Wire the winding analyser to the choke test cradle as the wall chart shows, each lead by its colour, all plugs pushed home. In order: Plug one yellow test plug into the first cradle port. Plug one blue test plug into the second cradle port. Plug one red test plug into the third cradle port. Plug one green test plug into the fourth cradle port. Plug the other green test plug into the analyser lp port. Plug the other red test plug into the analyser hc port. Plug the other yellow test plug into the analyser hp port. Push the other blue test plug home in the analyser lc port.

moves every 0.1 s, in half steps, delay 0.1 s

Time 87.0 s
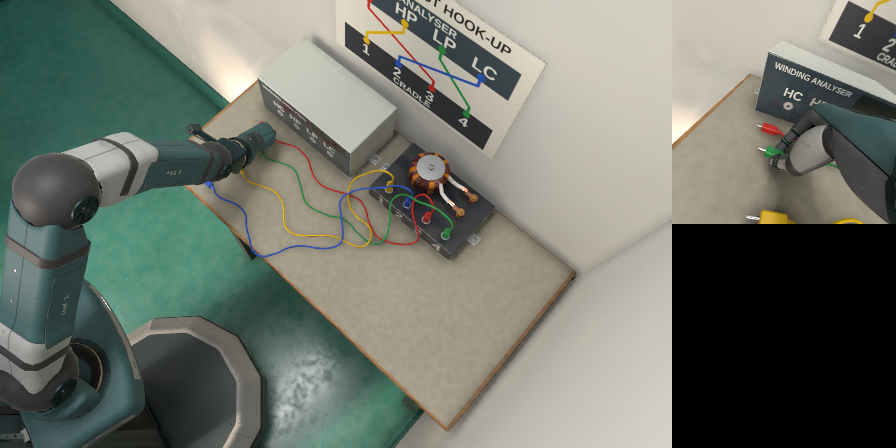C570 R455766401482594530582497558001t516535625i516558626m506544569e416649319

R508470497501514512500t501512496i502488496m500500497
R511460491502522518500t500508497i501492497m500500497
R514462487501526522500t500507498i501493498m500500497
R516472484499530524500
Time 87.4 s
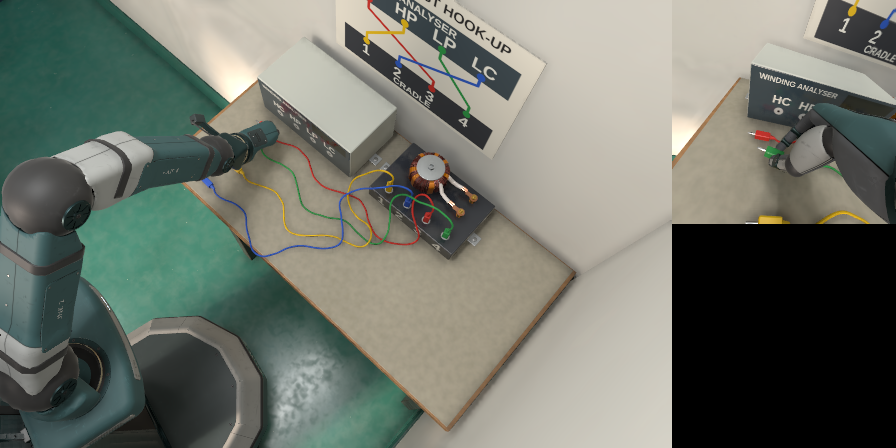C570 R457758400474590535590509543002t515534625i516558626m507544566e415646315

R518480482499530524500
R518490480499532522500
R521496478501532522500
R521500478499532522500
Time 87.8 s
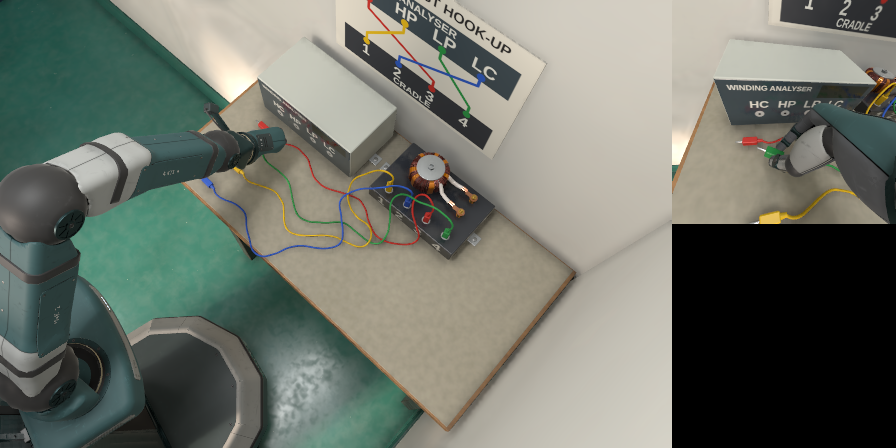C570 R460756396469586541594523524002t515534625i516558626m507544565e415644312

R519500478499532522500
R519498478500532520500
R519498478500532520500
R521500478500532520500
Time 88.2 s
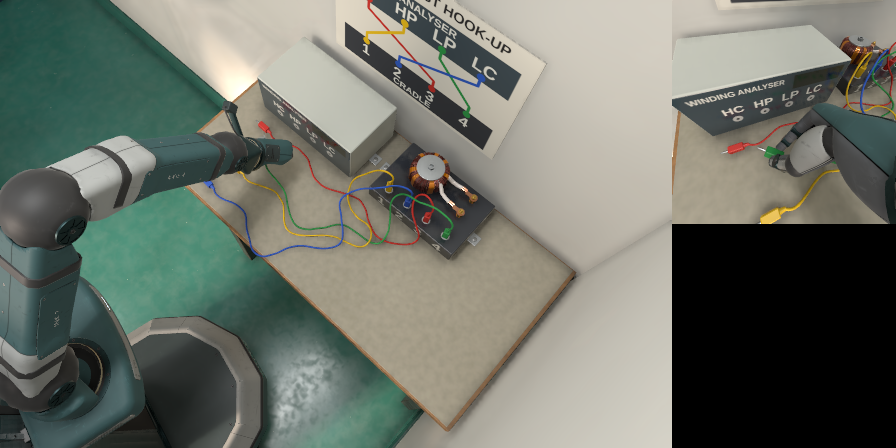C570 R464756392467581549593537502002t515534625i516558626m507544565e416643311

R521500476498534520500
R519500476498534520500
R519498478498534518500
R518498480498534518500
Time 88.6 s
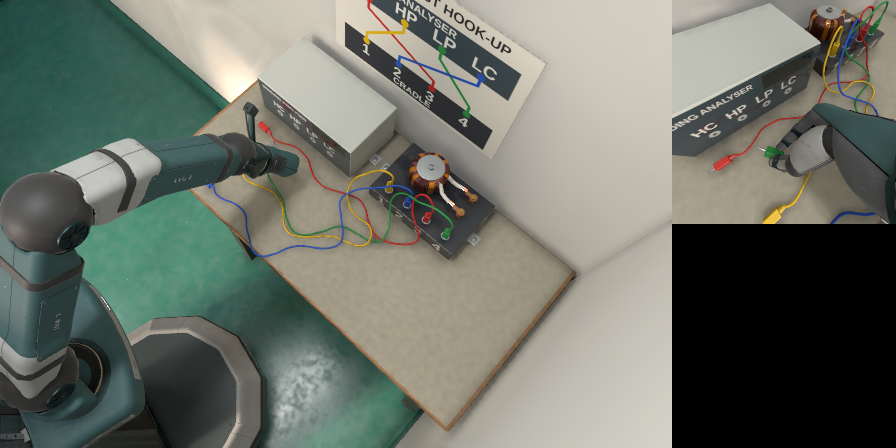C570 R468755388468576556584550479002t515534625i516558626m507544565e418643310

R520500480498534516500
R522502484498534516500
R523502489498532516500
R524502499496528514500
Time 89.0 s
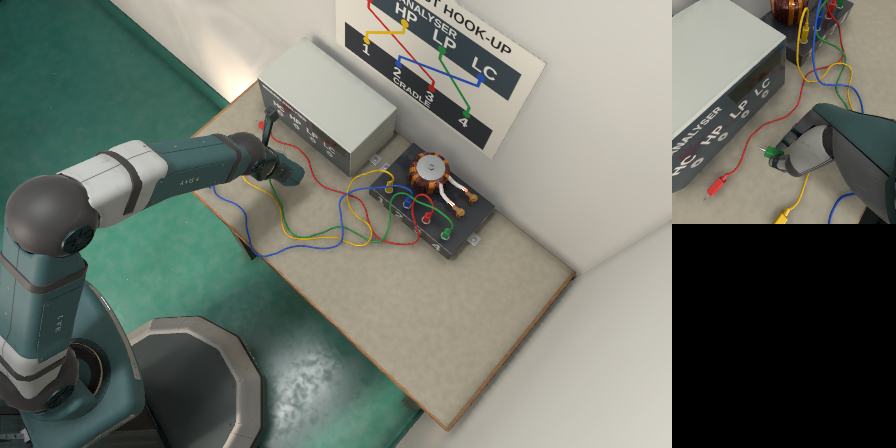C570 R472755385474573563569559459002t515534625i516558626m507544565e420644309

R526502505497524512500
R525502511499520508500
R519504510499514506500
R511502507500508502500
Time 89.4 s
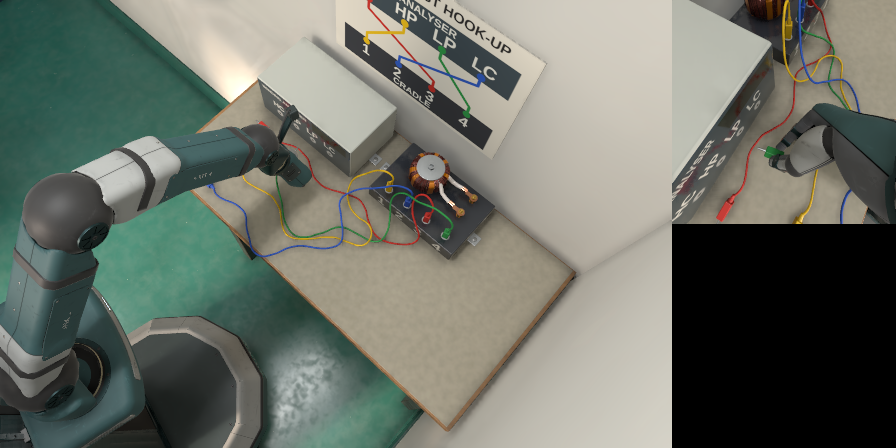C570 R477756387479573565558563449002t515534625i516558626m507544565e423647312

hold
R500500500500500500500
hold
R500500500
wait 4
R509506507
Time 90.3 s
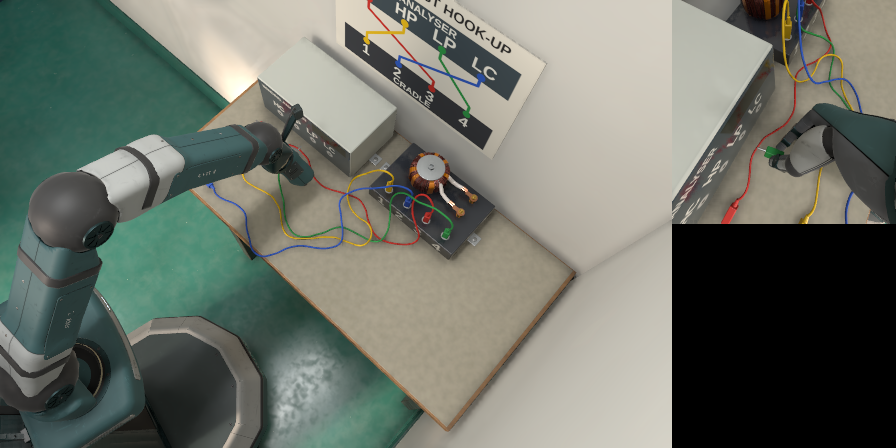C570 R478756387479573565557563448002t515534625i516558626m507544565e423648312

R520512514502502500500
R522514517
R517510514
R509504507502500498500
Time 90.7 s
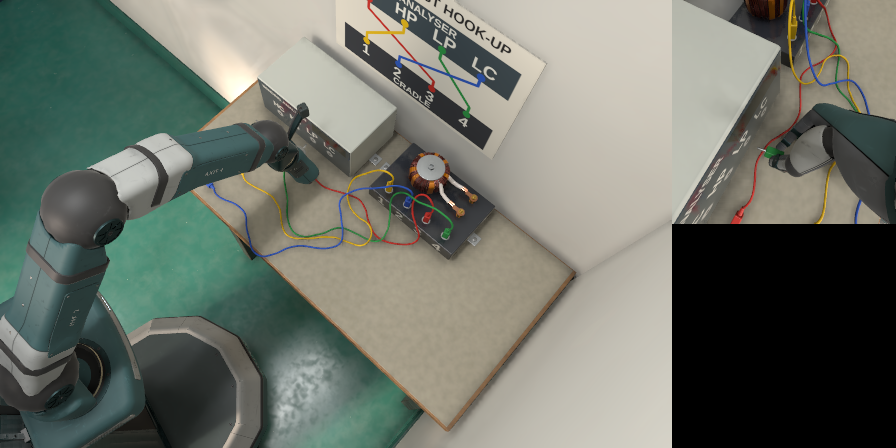C570 R481759390480572566557563448002t515534625i516558626m507544565e426651315

hold
R502500500
hold
hold
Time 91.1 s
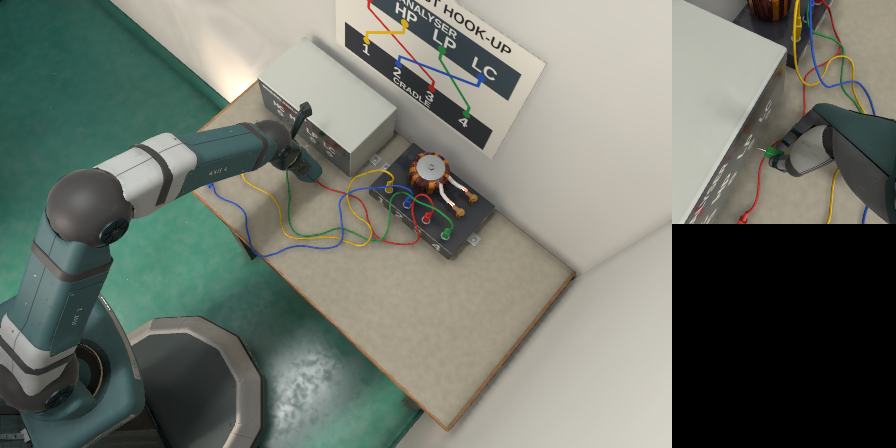C570 R482759391480572566558563448002t515534625i516558626m507544565e426652315

hold
hold
R500498500498504504500
R500496502495506506500
R503498506497506506500
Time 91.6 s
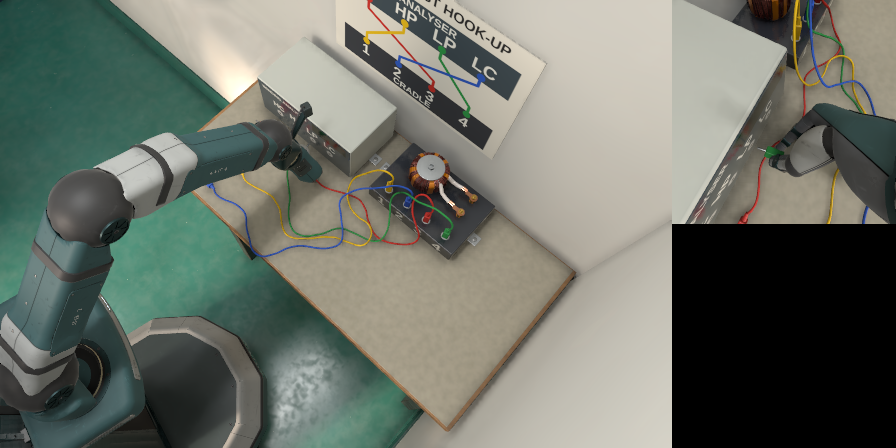C570 R482759391480572566556564447002t515534625i516558626m507544565e426652315

R505500509498504504500
R505500509
R505500507
R507498507
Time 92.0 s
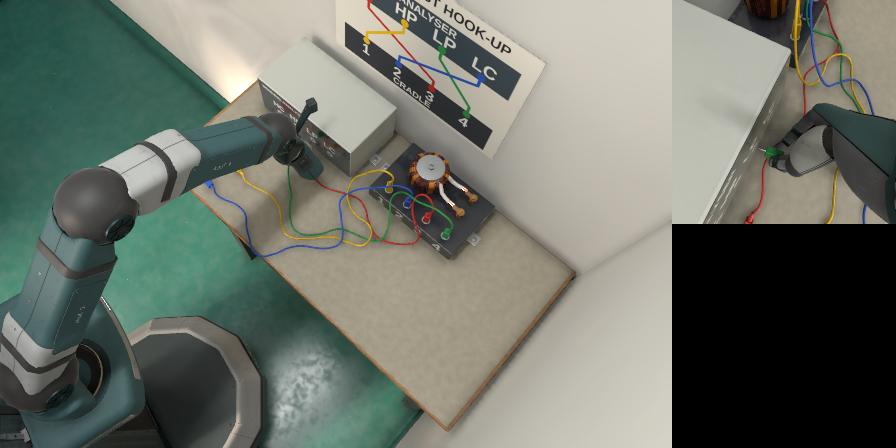C570 R483759392480573565553564444002t515534625i516558626m507544565e427654317

R507500507
hold
R502500502
Ri502491497
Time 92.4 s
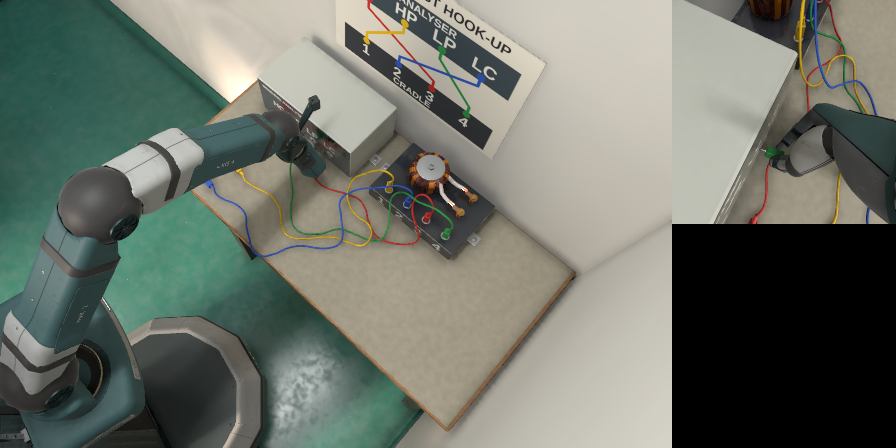C570 R484759393480573565553564444002t515534625i516558626m507544565e428654317

Rt501509498i502490497
Rt501510497i502489496m500501499
Rt502511497i502488496m500501498
Rt502512496i502487495
